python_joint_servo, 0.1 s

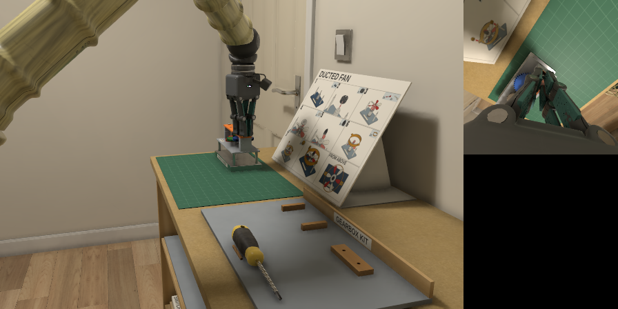R joints 137 22 21 78 -32 -67 -54, 870 -299 114, 0 0 -100, -93 35 1, 7. Torso joints 483. Base. Camera -169 -917 360, 82 52 -25, 53 -85 -1
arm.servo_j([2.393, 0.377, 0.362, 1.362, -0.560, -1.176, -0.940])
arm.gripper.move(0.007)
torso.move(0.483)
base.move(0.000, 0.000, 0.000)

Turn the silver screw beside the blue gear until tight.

arm.servo_j([2.412, 0.308, 0.257, 1.353, -0.445, -1.138, -0.552])
arm.gripper.move(0.000)
